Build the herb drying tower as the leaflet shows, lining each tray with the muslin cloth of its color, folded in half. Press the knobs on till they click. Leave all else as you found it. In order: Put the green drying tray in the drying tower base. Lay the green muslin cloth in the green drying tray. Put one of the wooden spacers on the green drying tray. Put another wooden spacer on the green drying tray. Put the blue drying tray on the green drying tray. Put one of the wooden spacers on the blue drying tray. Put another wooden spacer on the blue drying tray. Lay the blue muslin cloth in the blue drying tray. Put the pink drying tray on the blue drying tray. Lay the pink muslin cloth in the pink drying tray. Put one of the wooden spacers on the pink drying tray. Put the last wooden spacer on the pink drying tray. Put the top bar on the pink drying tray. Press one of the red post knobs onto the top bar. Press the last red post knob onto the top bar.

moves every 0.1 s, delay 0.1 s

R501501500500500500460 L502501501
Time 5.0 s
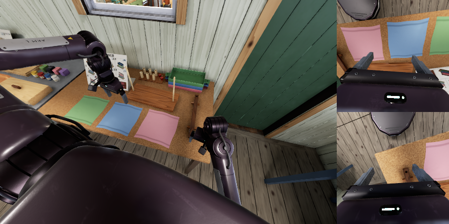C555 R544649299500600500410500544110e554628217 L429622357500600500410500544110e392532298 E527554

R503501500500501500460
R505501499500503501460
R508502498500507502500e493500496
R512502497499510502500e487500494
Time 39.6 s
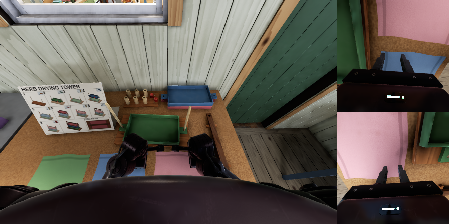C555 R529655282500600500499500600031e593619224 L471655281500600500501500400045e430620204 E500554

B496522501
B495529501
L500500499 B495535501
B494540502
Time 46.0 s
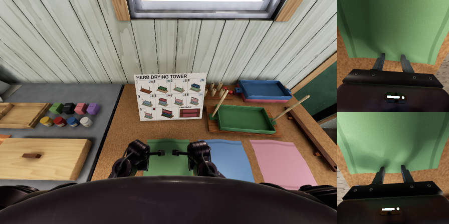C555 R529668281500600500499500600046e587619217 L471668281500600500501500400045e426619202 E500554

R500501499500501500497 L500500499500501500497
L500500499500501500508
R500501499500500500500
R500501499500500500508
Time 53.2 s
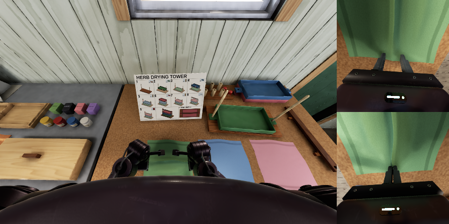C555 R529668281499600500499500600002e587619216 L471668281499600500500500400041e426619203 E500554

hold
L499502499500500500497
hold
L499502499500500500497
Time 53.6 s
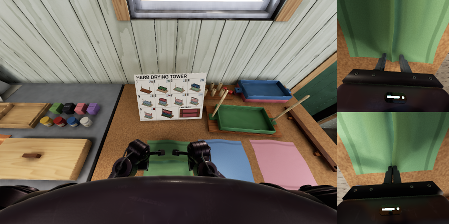C555 R529668281500600500499500600002e587619216 L471668281500600500500500400036e426619203 E500554

hold
L500502499500500500497
hold
L499502500500500500497
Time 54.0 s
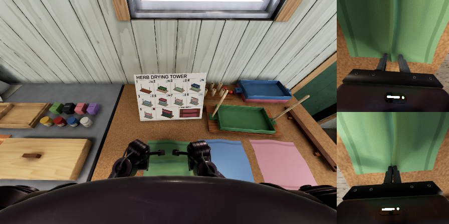C555 R529668281500600500499500600002e587619216 L471668281500600500501500400031e426619203 E500554

hold
L500502499500500500497
hold
L499502500500500500497
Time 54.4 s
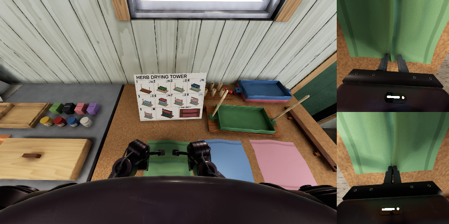C555 R529668281499600500499500600002e587619216 L471668281500600500500500400026e426619203 E500554

hold
L500502499500500500497
hold
L499502499500500500497
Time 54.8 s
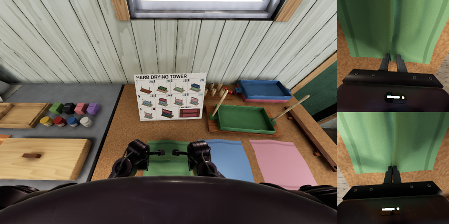C555 R529668281499600500499500600002e587619216 L471668281500600500500500400021e426619203 E500554

hold
L500502499500500501497
hold
L499502500500500500497
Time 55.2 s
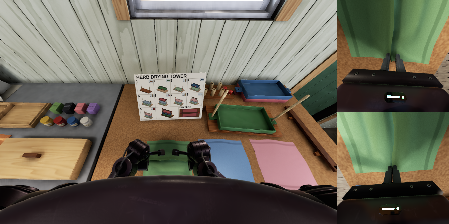C555 R529668281499600500499500600002e587619217 L471668281499600500500500400015e426619203 E500554

hold
L500502499500500500497
hold
L499502499500500500497
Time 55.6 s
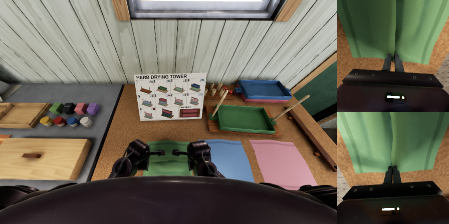C555 R529668281500600500499500600002e587619216 L471668281499600500500500400010e426619203 E500554

hold
hold
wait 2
R500499499 L500500499
R500495499e501494501 L500496499e502495499
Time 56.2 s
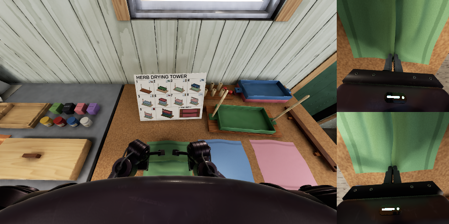C555 R529668281500600500499500600002e587619216 L471668281500600500500500400005e426619203 E500554

R500489500e500488501 L499490499500500500497e502488498
R500483500e500482500 L499484498e500482499
R500478499e501480501 L500478498e500480500
R500474499e503479503 L500474499500500500509e501480501
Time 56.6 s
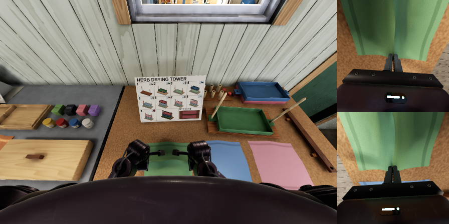C555 R529668281500600500499500600002e587620217 L471668281500600500500500400004e426620202 E500554

R500475499e502479502 L500475500e501480501
R500479499e500479500 L500478500500500500497e500480500
R500480499e500480499 L500480499e500480500
R500480499e500480500 L500480499e500480500
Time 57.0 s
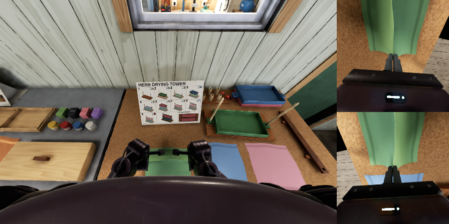C555 R529666281500600500499500600002e588620217 L471667281500600500500500400003e426620202 E500554

R500479499e500479500 L500479499e500479500
R500479499e500479500 L500479499500500500509e500479500
R500479499e500480500 L500479499e500479500
R500480499e500480500 L500479499e500480500
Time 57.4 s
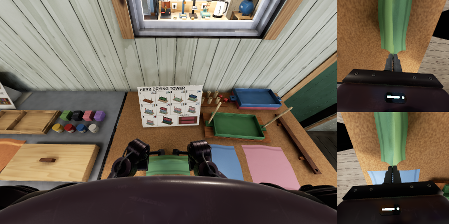C555 R529666281500600500499500600002e588620218 L471667281500600500500500400002e426620203 E500554

R500480499e500480499 L500480499e500480500
R499480499e499480499 L500481499e499480500
R499480499e499480499 L500481499e499479499
R500480499e500479500 L500480499e500479499
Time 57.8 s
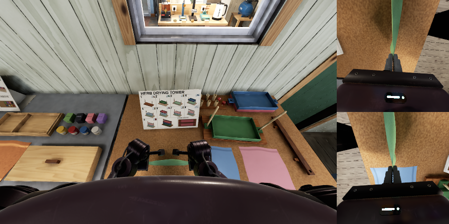C555 R529666281500600500499500600002e588620217 L471667281500600500500500400002e426620203 E500554

R500479499e500479500 L500478499e500479499
R500480499e500479499 L500480499e500479499
R500484499e497480497 L500485499e499479499
R500491498e497486497 L499491498e499485499
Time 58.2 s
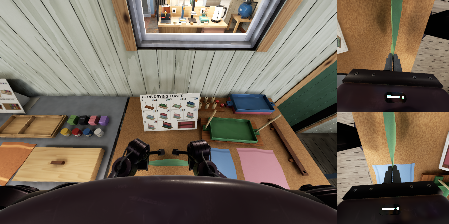C555 R529667281500600500499500600002e588620217 L471668281500600500500500400002e426620203 E500554

Re499495499 L499496498e499494499
hold
hold
hold
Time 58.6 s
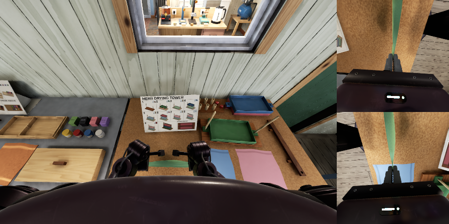C555 R529669281500600500499500600002e587619216 L471669281500600500500500400002e426619202 E500554

hold
hold
L500499499
hold
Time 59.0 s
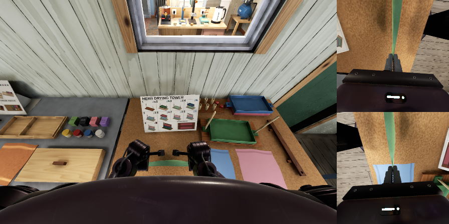C555 R529668281500600500499500600002e587619217 L471669281500600500500500400002e426619202 E500554

hold
hold
hold
B501496500
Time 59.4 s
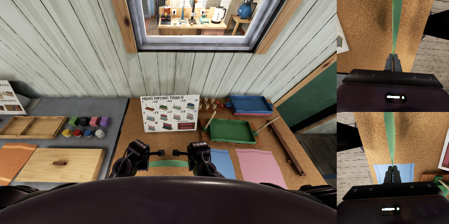C555 R529668281500600500499500600002e587619217 L471669281499600500500500400002e426619202 E500554

B502490499
B503482498
R503500500500500500500 B504474497
B506466496
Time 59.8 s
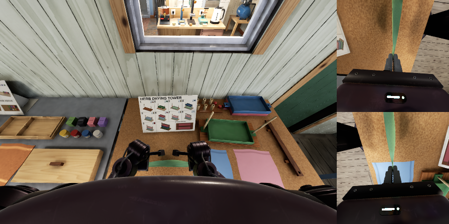C555 R530668281500600500499500600002e588619217 L472669281500600500500500400002e427619202 E500554

B507460495
B508455494
R501499499 B508450494
B509445494
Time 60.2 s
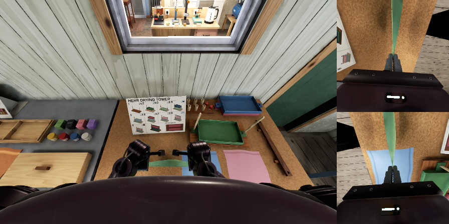C555 R530668281500600500499500600002e588619217 L471669281500600500500500400002e427619203 E500554

B510442494
B511440493
B511438492
B510438492
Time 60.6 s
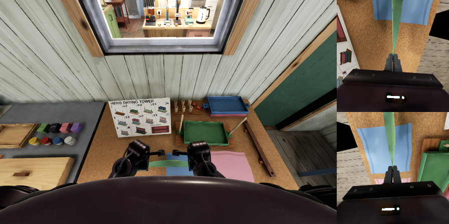C555 R530668281500600500499500600002e584619217 L471669281500600500500500400002e423619202 E500554

B510438493
B510440493
B510442493
B509446494
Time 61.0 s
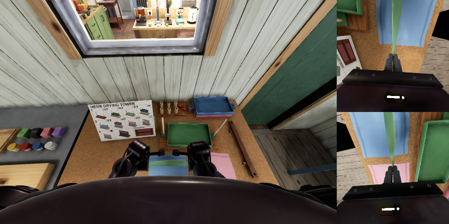C555 R529668281500600500499500600002e584619217 L471668281499600500500500400002e422619202 E500554

B509450494
B508456495
B507461496
B505468496
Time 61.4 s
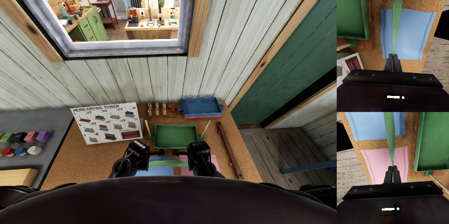C555 R529668281500600500499500600002e584619216 L470668280499600500500500400002e423619202 E500554

B504475497
B503482498
B502490499
hold
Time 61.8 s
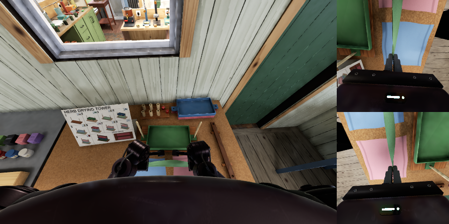C555 R529668281500600500499500600002e586619217 L470668281499600500500500400002e424619202 E500554

hold
hold
hold
hold
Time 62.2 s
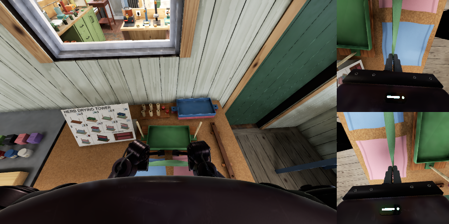C555 R530668281500600500499500600002e588619217 L471669281500600500500500400002e427619202 E500554

hold
hold
hold
hold
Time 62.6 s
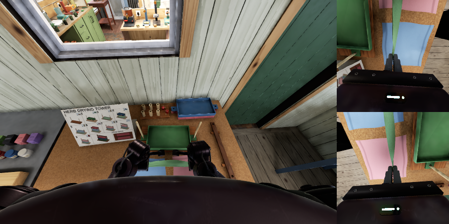C555 R529668281500600500499500600002e587619217 L471668281499600500500500400002e426619202 E500554

hold
hold
R500499503 L500499503
R501499507501500500500 L501499507501500500500
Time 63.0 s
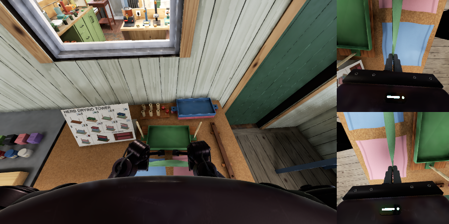C555 R529668281500600500499500600002e588619217 L471668281500600500500500400002e426619203 E500554

R501498513503500500500 L501498513503500500500
R500498518504500500500 L501497518504500500500
R500497523504500500500 L500497523504500500500
R501497528504500500500 L501497527504500500500
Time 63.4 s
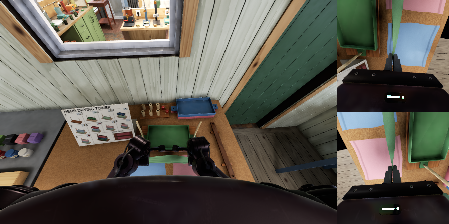C555 R530668288500600504499496600002e586620219 L471668288499600504500504400002e427621206 E500554

R501497529505500500500 L501496529505500500500
R501497529505500500500 L501496529505500500500
R501496528505500500500 L501496528505500499500
R501496528505500500500 L500497528505500499500
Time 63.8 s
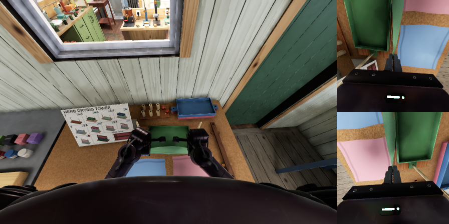C555 R530666301500599510499490599002e580623224 L472666301499599510500510401002e430624214 E500554

R501498528504500500500 L500497528504500500500
R500499528 L501498528
R499499528501500500500 L500499528501500500500
R500499528502501500500 L500499529501500500500
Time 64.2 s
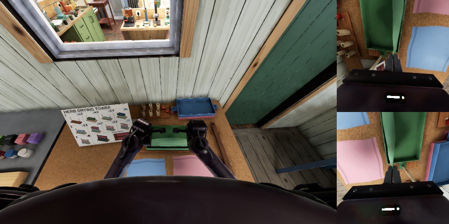C555 R530666313500599514499486599002e574626230 L472666312500599515500515401002e434627223 E500554

R500499528 L500499528502500500500
R500499528 L500499527
R500498528502499500500 L500498527502500500500
R500499528 L500498528
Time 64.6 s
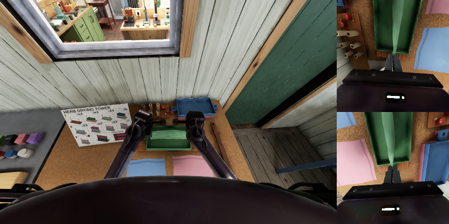C555 R530666327500599516500484599002e567627238 L472666327500599516501516401002e439628233 E500554

R500499528502500500500 L500499528502500500500
R500499528 L500499528
R500499527 L500499528
R500499527502500500500 L500499528502500500500
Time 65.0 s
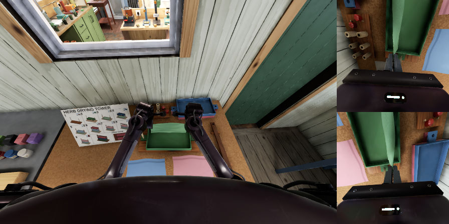C556 R530666340500598518499482598002e560627247 L471666339500598518501518402002e443627243 E500554

R500499528 L500499528
R500498527502500500500 L500499527
R500498523 L500498524502500500500
R500499519 L500498519
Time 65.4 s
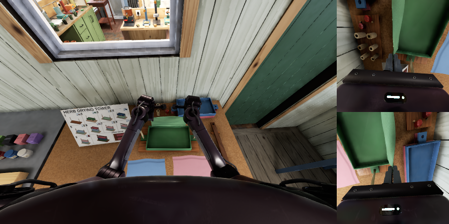C556 R530666352500598520499480598002e554625255 L472666352500598520501520402002e446625254 E500554

R500499513501500500500 L500499513
R500498508 L500499507
L500499502
L500499500
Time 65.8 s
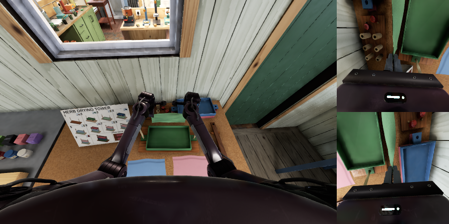C556 R530666357500598520499480598002e551623260 L472665357499598521500521402002e447623259 E500554

L500499499
hold
hold
hold
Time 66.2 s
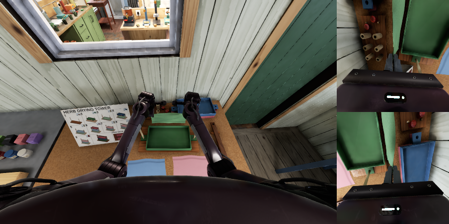C556 R530666358500598521499479598002e551623261 L471665358500598521500521402002e447623259 E500554

hold
R500499499
hold
hold
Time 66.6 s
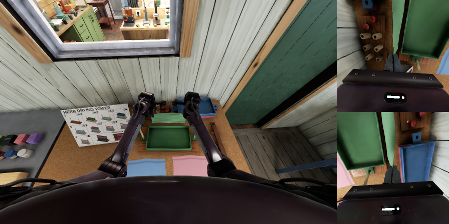C556 R530666358500598521499479598002e551623261 L472665358500598521500521402002e447623259 E500554

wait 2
R500501499 L500501499
R500503499 L500503498
R500506498 L499505498
R499507497 L499507497
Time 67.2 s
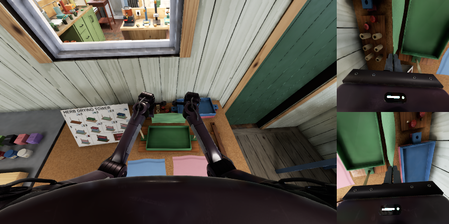C556 R530666358500598521499479598002e551623260 L472666358499598521500521402002e447623259 E500554

R499509495501501500500 L499509495
R499510493 L499510493500501499500
R500509491 L500509491
R500508490 L500508490501500500500
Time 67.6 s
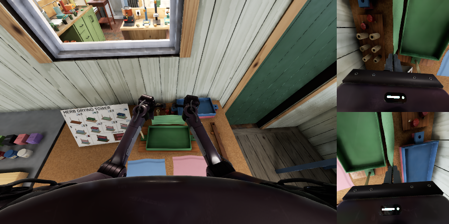C556 R530671356500598521500479598002e550623258 L471671356500598520500520402002e447624257 E500554

R500509489 L500509489
R500509489 L500509489501500500500
R500509490501500500500 L500509490
R500509490 L500509490
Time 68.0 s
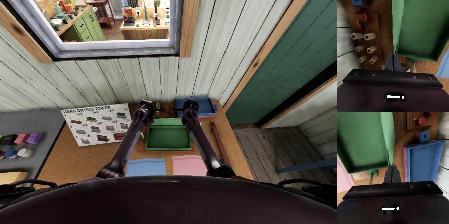C556 R530675352500598521500479598002e550625254 L471675352500598522500522402002e445625253 E500554

R500508489 L500509489
R500509489 L500508489501500500500
R500509490501500499500 L500509489
R500509490 L500509490e494501495
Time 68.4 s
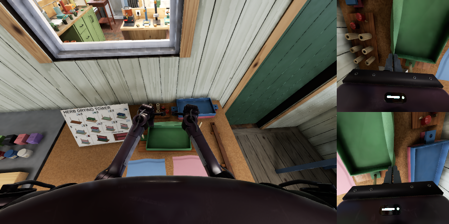C556 R530679348500598522500478598002e550626249 L471679348500597522500522403002e444626249 E500554

R501508490501500500500 L500509490
R500509489 L500509490
R500509489 L500508490501500500500
R500509489 L500508489
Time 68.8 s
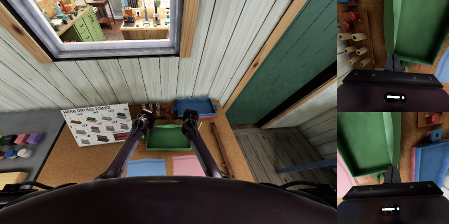C556 R530683344500597523500477597002e550627245 L471683344500597523500523403002e442627245 E500554

R500508490501500500500 L500509489
R500508490 L500509490
R500507491 L500508491501500500500
R500506493 L500506492
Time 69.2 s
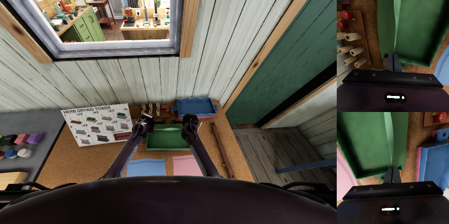C555 R530687341500597524500476597002e549627240 L471687340500597523500523403002e440627242 E500554

R500504494 L500504494
R501503495 L500502496
hold
R500500499
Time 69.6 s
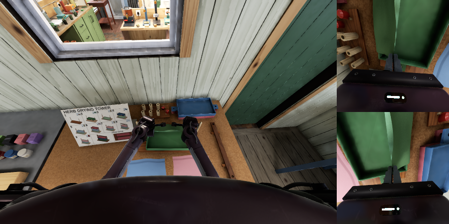C555 R530690338500597524500476597002e549627238 L471690337500597524500524403002e439627240 E500554

hold
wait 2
R500500498 L501500498
R501501497 L501502497
R501503495501500500500 L500503495
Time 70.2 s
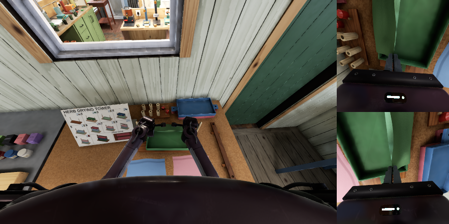C555 R530690337500597524500476597002e549627238 L471690337500597524500524403002e439627239 E500554

R500504494 L500504493
R500506492 L500506492
R500507491 L500507491501500500500
R500507491 L500507491
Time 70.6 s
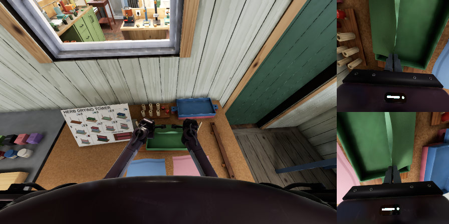C555 R530692335500597525500475597002e549627236 L471692335500597524500524403002e438628238 E500554

R500507491 L500507491
R500507491 L500508491
R500507491501499500500 L500508491
R501507490 L500507491
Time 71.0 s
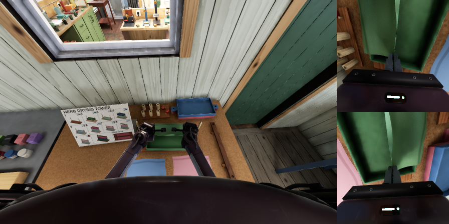C555 R530696332500597525500475597002e548627232 L471696331500597525500525403002e437628235 E500554

R501507490e501500493 L501507491501500500500
R500507491e501500494 L501507491
R500507491e500499494 L500507491
R500507491501500501500e499499493 L500506491
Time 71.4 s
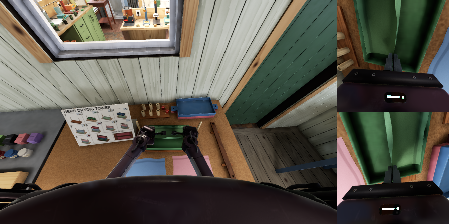C555 R530699328500597526499474597002e548627229 L471699328500597526500526403002e435627233 E500554

R500506490e499499492 L500506490
R500505489e499499493 L500505489
R500504490 L500504489
R500504490 L500504490
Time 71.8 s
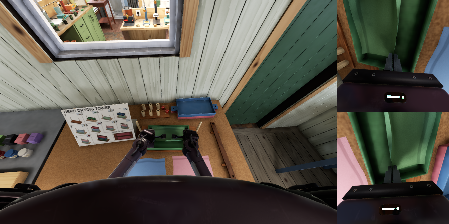C555 R530702324499596526499474596002e548627225 L471702324500597526500526403002e434627230 E500554

R500503492 L500503492
R500502494 L501502494
R501501496 L501501496
R501500497
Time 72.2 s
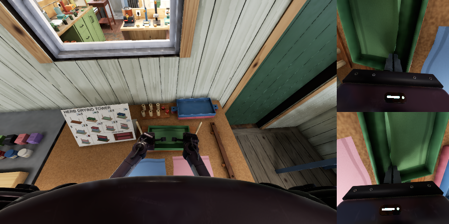C555 R530704321499596526499474596002e548627222 L472704321500597526500526403002e433627228 E500554

hold
hold
hold
R500499500500500500515 L500499499500499500515
hold
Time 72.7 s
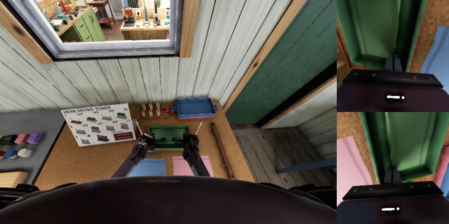C555 R530704320499596526499474596002e548626222 L472704320500597526500526403002e433627228 E500554

hold
hold
hold
hold
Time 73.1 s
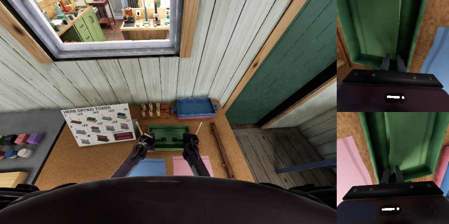C555 R530704321499597526499474597017e548626222 L471704320500597525501525403017e433627228 E500554

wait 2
R500497498 L500497498
R500495496 L500495497
R500491494500501499500 L500491495501501500500
R500487494 L500487493
